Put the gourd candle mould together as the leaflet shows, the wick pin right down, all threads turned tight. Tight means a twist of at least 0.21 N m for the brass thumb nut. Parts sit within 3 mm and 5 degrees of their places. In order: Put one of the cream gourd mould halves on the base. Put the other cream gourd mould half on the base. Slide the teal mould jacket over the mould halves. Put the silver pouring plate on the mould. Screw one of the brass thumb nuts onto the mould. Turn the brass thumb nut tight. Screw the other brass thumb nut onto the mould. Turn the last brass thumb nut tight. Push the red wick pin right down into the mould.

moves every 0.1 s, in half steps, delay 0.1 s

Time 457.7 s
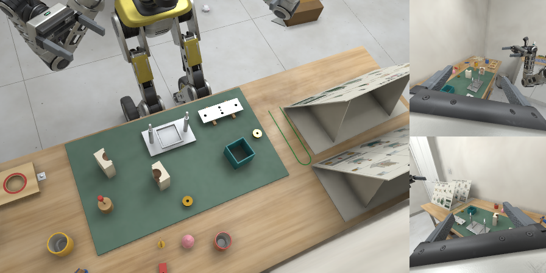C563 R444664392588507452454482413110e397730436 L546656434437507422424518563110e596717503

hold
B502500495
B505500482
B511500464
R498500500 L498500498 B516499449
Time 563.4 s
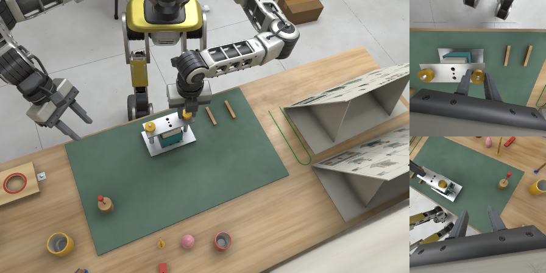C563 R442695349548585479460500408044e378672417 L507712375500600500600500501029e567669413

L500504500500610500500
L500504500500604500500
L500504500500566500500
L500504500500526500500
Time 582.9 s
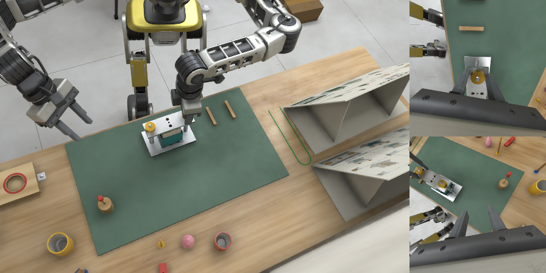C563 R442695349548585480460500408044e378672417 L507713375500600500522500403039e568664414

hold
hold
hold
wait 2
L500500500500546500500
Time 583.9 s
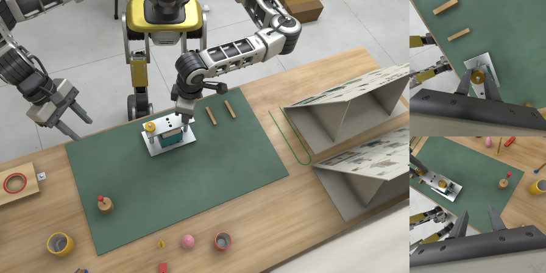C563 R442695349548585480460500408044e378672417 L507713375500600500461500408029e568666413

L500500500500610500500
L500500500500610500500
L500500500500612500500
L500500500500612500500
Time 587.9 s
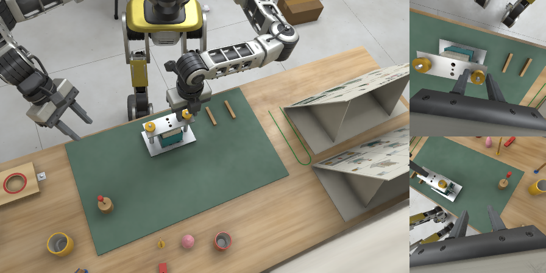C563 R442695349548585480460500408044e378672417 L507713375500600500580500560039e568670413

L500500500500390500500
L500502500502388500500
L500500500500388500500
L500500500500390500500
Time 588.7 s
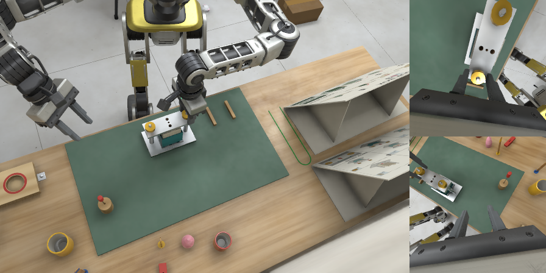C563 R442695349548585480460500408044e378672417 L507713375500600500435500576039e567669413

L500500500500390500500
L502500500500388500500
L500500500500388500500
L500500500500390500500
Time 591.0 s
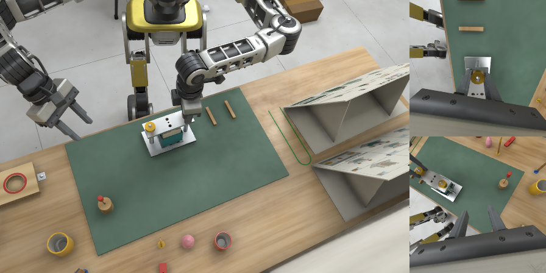C563 R442695349548585480460500408044e378672417 L507713375500600500518500402029e568665413

L500500500500608500500
L500500500500608500500
L500500500500610500500
L500500500500610500500
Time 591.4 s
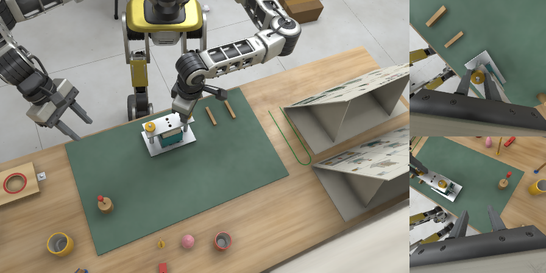C563 R442695349548585480460500408044e378672417 L507713375500600500443500418029e568667413

L500500500498610500500
L500500500498610500500
L500500500500610500500
L500500500500608500500
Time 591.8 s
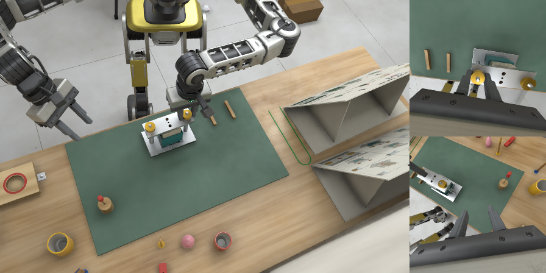C563 R442695349548585480460500408044e378672417 L507713375500600500401500485029e568668413

L500502500500608500500
L500502500500610500500
L500502500500610500500
L500502500500610500500
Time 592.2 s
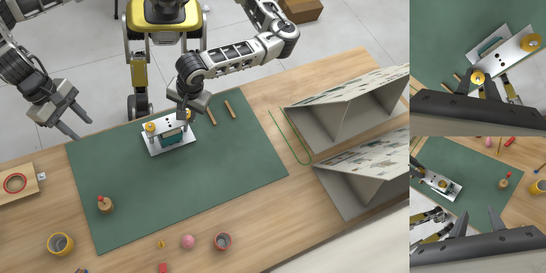C563 R442695349548585479460500408044e378672417 L507713375500600500420500560029e568669413

L500502500500610500500
L500502500500610500500
L500502500500610500500
L500502500500610500500
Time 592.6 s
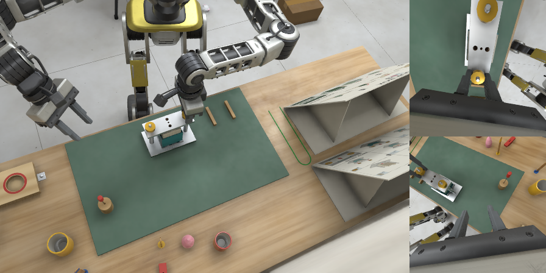C563 R442695349548585479460500408044e378672417 L507713375500600500488500599029e567670413

L500502500500610500500
L500502500500608500500
L500502500500608500500
L500502500500610500500
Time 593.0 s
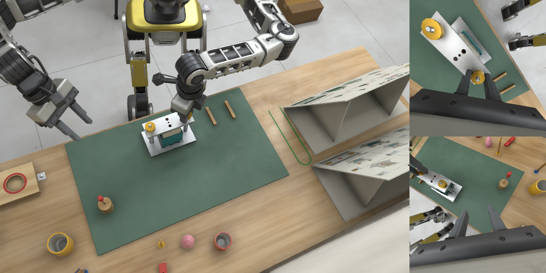C563 R442695349548585479460500408044e378672417 L507713375500600500563500578029e567670413

L500502500500610500500
L500502500500610500500
L500502500500604500500
L500502500500596500500
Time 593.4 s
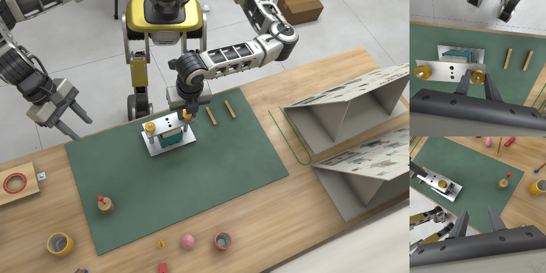C563 R442695349548585479460500408044e378672417 L507713375500600500600500510030e567671413

L500502500500586500500
L500502500500574500500
L500502500500546500500
hold
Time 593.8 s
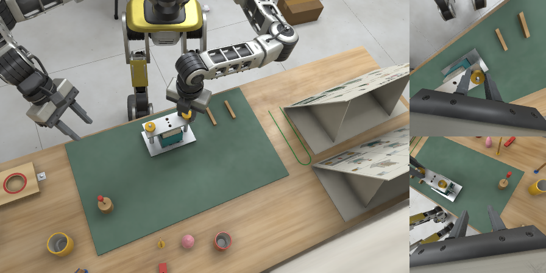C563 R442695349548585479460500408044e378672417 L507713375500600500589500454030e567671413

hold
hold
L500502500500514500500
L500502500500528500500
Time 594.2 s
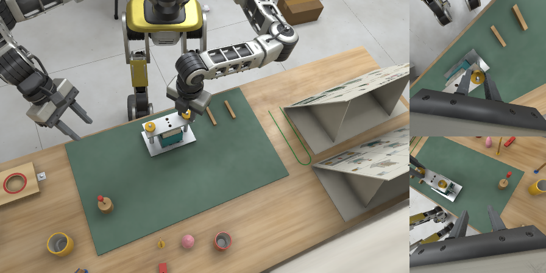C563 R442695349548585479460500408044e378672417 L507713375500600500587500450029e567671413

L500502500500522500500
hold
L498502500500504500500
hold
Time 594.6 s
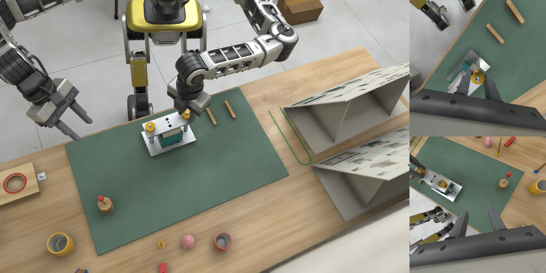C563 R442695349548585479460500408044e378672417 L507713375500600500581500441029e567671413

L498502500500502500516
hold
hold
hold
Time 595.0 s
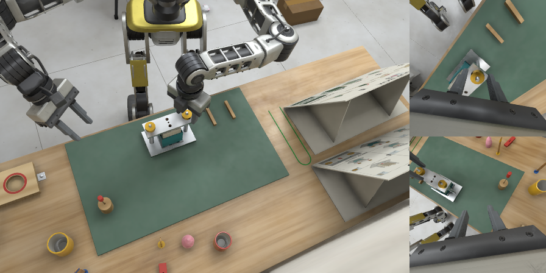C563 R442695349548585479460500408044e378672417 L507713375500600500580500440045e567671413

R500500498500500500492 L500502500
R503502494500504500500 L500498500
R503504488500510500500 L500488500
R510506469500524500500 L502468500500496500500
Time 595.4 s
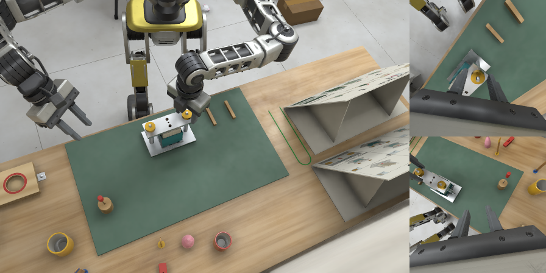C563 R442695348547585478457500410036e378672417 L507713375500600500580500440045e567671413

R518510448502540500500 L506452503502488500500e502468504
R525514428502556502500 L513452508504470498500e505450509
R528516417502566502500 L520460515508450499500e513456512
R529516413500570502500 L526474519512430499500e518462514
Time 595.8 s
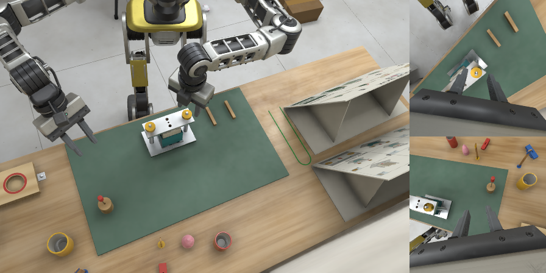C563 R447698334535586463427501432036e386671409 L510703376500600503591501458045e568662414

R529518411500572502500 L532488522514418498500e526470517
R526520417500568502500 L533492524514414498500e532484518
R523522426500562500500 L531494524514412500500e540496521
R515524445500546500500 L529494524514412504500e544498523
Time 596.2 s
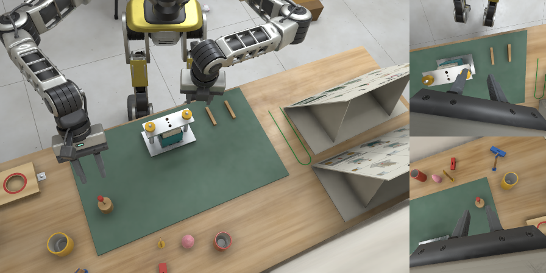C563 R453702316513587452403501474036e403668400 L516701381496599513598502519045e575658418

R508524465500528500500 L528494521513412506500
R504518482500512500500 L528494521513412508500
R503512494500504500500 L530494520513412510500
R500504498 L528494519511412511500
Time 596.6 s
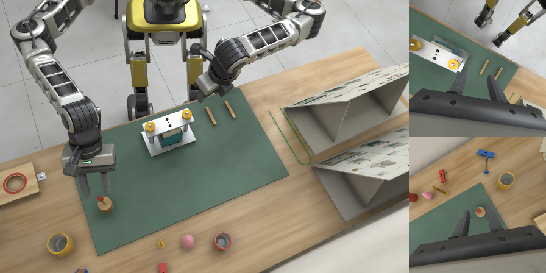C563 R454706311507587451401501487036e410669397 L523700386481597515566502575045e586659425

L528494517509410513500
R500500500 L528494515505410513500
L531492514502412514500
L531492514502412514500
